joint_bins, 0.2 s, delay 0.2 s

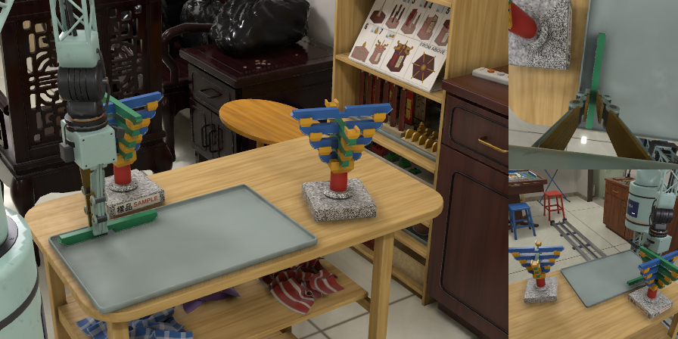R joints -54 60 117 -3 4 56, 418 533 41, 0 0 -100, 2 -100 0, 15. Torso joints 228. Base. Camera -79 -1015 923, 46 78 -43, 86 -51 -1

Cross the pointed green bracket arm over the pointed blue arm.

130 120 130 132 134 123 0 128 128 128 128
